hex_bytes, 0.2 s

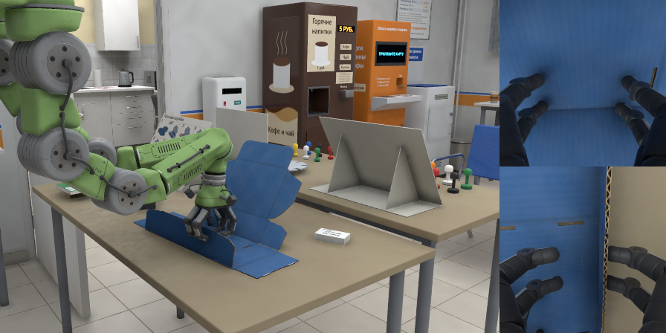R -106 471 1232, -8 99 -7, -74 -11 -66, 44, tips 18 -31 130, 18 30 130, -18 30 130, -18 -31 131. L -108 492 1385, 4 100 2, -62 1 78, 87, tips 18 52 147, 18 -51 147, -18 -51 147, -18 49 147. Base. Camera 510, 0 22 98, 100 0 0

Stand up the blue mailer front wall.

80088D8B66268017FBA3B80080080080080F8058008008008008008008008008008008008005608008008008008008008008008008008127FE800800800
